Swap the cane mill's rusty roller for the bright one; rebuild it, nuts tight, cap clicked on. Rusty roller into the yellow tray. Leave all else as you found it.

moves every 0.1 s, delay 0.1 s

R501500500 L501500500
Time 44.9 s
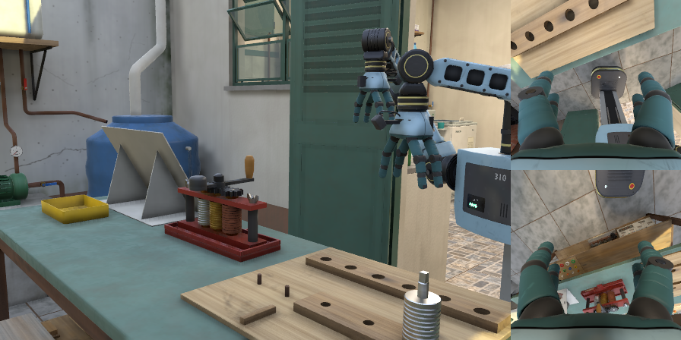C509 R588514592500600500533500406112t519434631i519566631m481566631r481434631e628495646 L582538489500600500467500594112t519566631i519434631m481434631r481566631e655504477

R501498500 L501498500
R501495500e499495499 L501494500e499496500
R501489500e499489499 L501489500e499490500
R502483500e499482500 L502483500e499483500
R502477500e499478499 L502478500e499478500
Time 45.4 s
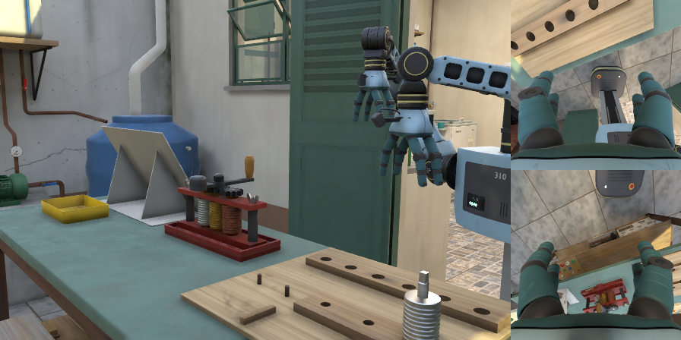C509 R588512592500600500533500406112t519434631i519566631m481566631r481434631e628493645 L582537489500600500467500594112t519566631i519434631m481434631r481566631e655502477

R502472500e499475498 L502472500e499475501
R501469500e500473496 L501469500e498474503
R501470500e500473496 L501469500e497475503
R501472500e500474498 L501472500e498476502
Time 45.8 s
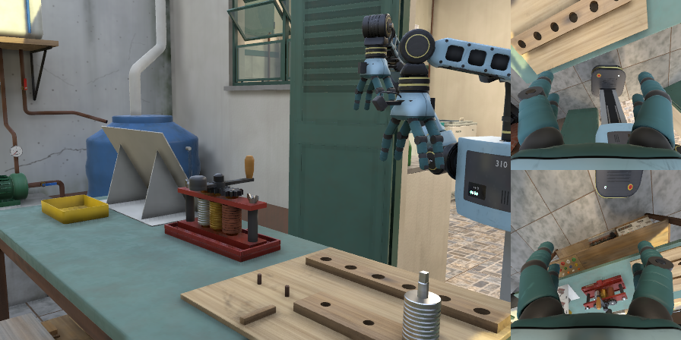C509 R588503592500600500533500406112t519434631i519566631m481566631r481434631e628485645 L582528489500600500467500594112t519566631i519434631m481434631r481566631e655494477

R501474500e499475499 L501474500e498476500
R501474500e499475500 L501474500e499475500
R501475500e499475500 L501475500e499475500
R502475500e499475500 L502475500e499475500
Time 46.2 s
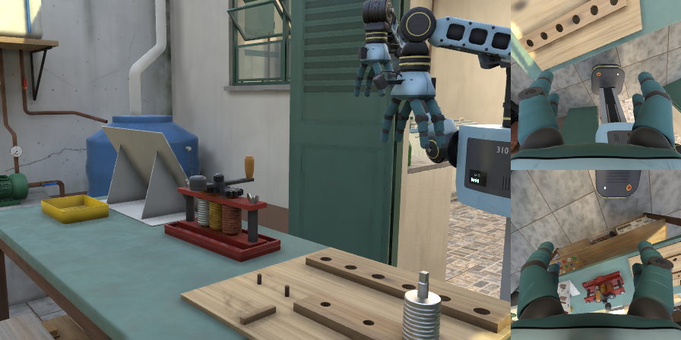C509 R588493592500600500533500406112t519434631i519566631m481566631r481434631e628476644 L582518489500600500467500594112t519566631i519434631m481434631r481566631e655485477

R502476501e499475500 L502476501e499476500
R502474501e499475499 L502475501e499476500
R501475500e499475500 L501475500e499476500
R501475500e499474499 L501474500e499475500
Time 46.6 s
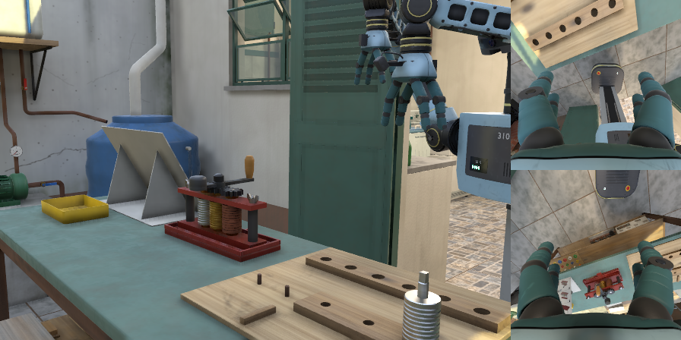C509 R588484592500600500533500406112t519434631i519566631m481566631r481434631e629467645 L582509489500600500467500594112t519566631i519434631m481434631r481566631e655476477

R501475500e499474500 L501474500e499475500
R502473500e499474499 L501473500e499474501
R502473500e499474499 L502473500e499474501
R502473500e499474498 L502473500e499475501
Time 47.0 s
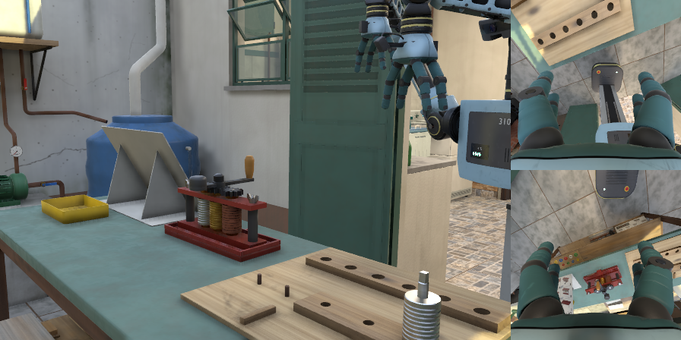C509 R588475592500600500533500406112t519434631i519566631m481566631r481434631e628458645 L582500489500600500467500594112t519566631i519434631m481434631r481566631e655467477

R501475500e499475499 L502476500e499476500
R501475500e499475499 L501476500e499476500
R501475500e499475499 L501475500e498476500
R501475500e499475500 L501475500e499476500
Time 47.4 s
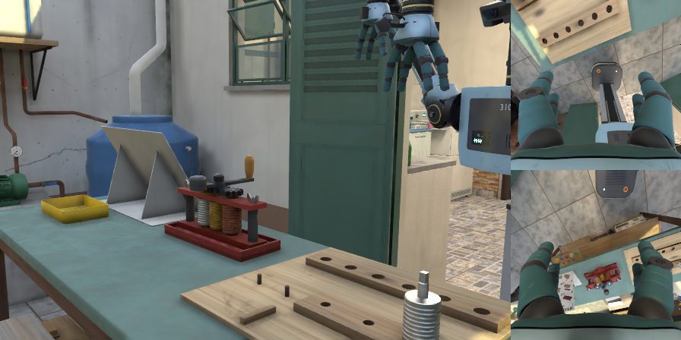C509 R588466592500600500533500406112t519434631i519566631m481566631r481434631e628448645 L582491489500600500467500594112t519566631i519434631m481434631r481566631e655457477

R502478500e499476501 L501477500e499476499
R502482500e499478503 L502482500e500477498
R502488500e499485502 L502488500e500485499
hold
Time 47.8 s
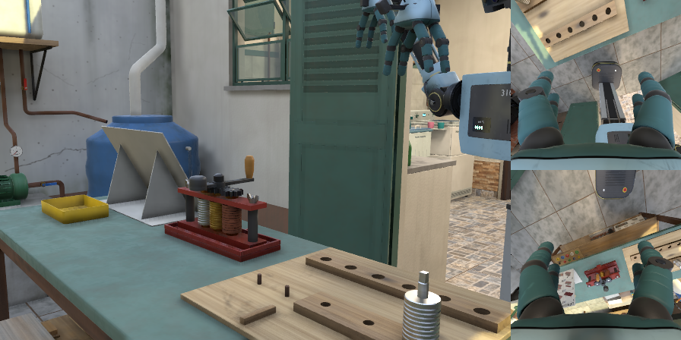C509 R588458592500600500533500406112t519434631i519566631m481566631r481434631e628440645 L582483489500600500467500594112t519566631i519434631m481434631r481566631e655449477

R501498500
hold
hold
hold
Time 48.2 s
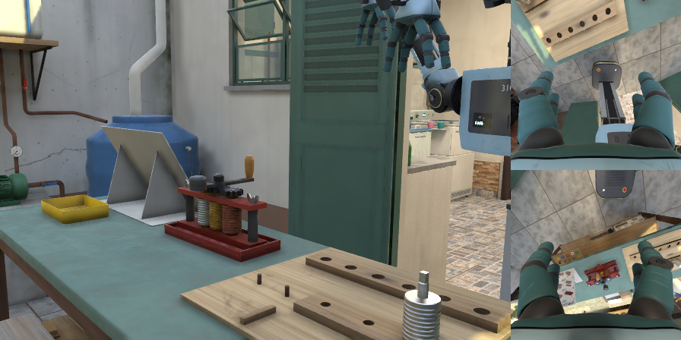C509 R588457592500600500533500406112t519434631i519566631m481566631r481434631e628438646 L582482489500600500467500594112t519566631i519434631m481434631r481566631e655447477

hold
B503498500
B509494500
B517489499
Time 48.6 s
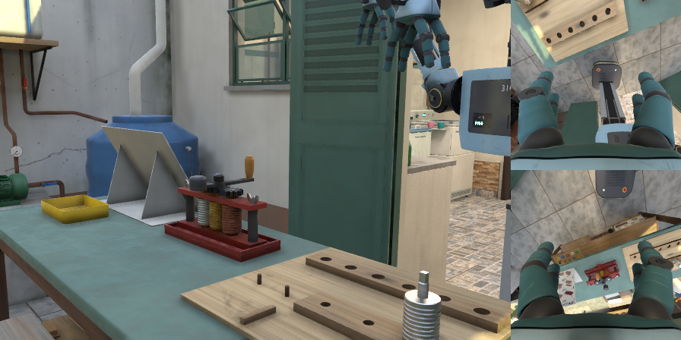C509 R588457592500600500533500406112t519434631i519566631m481566631r481434631e628438646 L582481489500600500467500594112t519566631i519434631m481434631r481566631e655447477

B526484499
B534479499
B540474499
L498500502 B546470499
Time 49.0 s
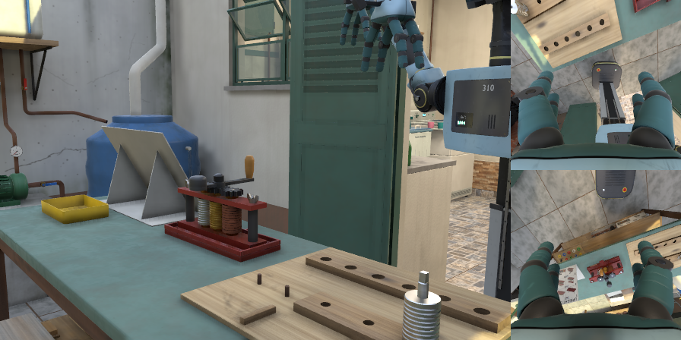C509 R574457595500600500533500406112t519434631i519566631m481566631r481434631e616438648 L568482492500600500467500594112t519566631i519434631m481434631r481566631e643447480

B550467498
B554466498
B556464498
B557464498
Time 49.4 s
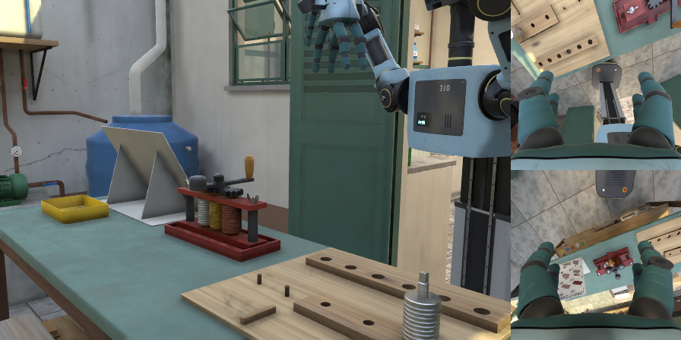C509 R549457602500600500532500405112t519434631i519566631m481566631r481434631e593438654 L542482499500600500468500595112t519566631i519434631m481434631r481566631e618447486

B557464498
B555465499
B552466499
B548469498
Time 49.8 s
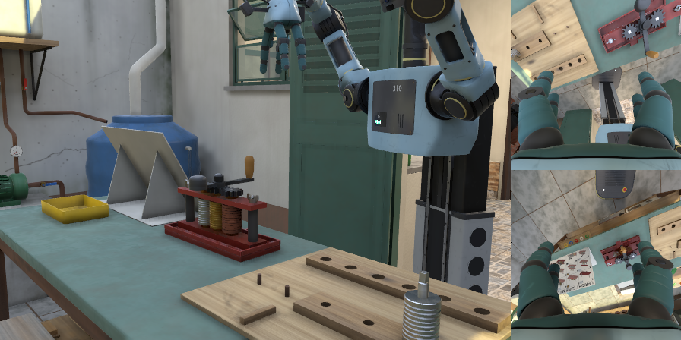C509 R521457609501600500532500405112t519434631i519566631m481566631r481434631e566438662 L514482507500600500468500595112t519566631i519434631m481434631r481566631e590447493

B543473498
B536477499
B529481499
B521486499
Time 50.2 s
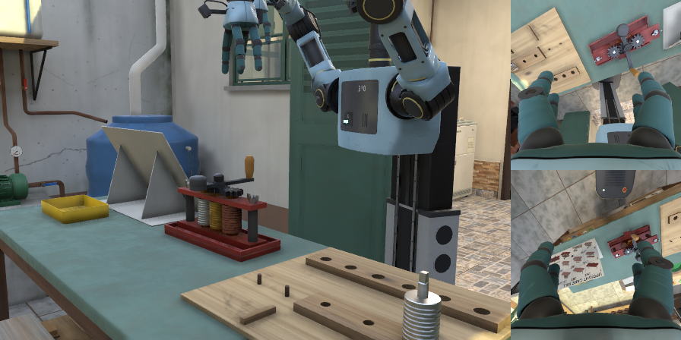C509 R501457615501600500531500405112t519434631i519566631m481566631r481434631e545438667 L493482513500600500469500595112t519566631i519434631m481434631r481566631e569447498

B513492500
hold
hold
hold
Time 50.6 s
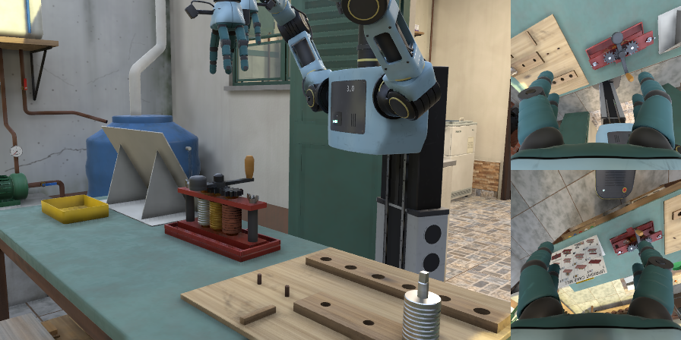C509 R496457616501600500531500405112t519434631i519566631m481566631r481434631e538438669 L488482514500600500469500595112t519566631i519434631m481434631r481566631e562447500

hold
hold
hold
hold
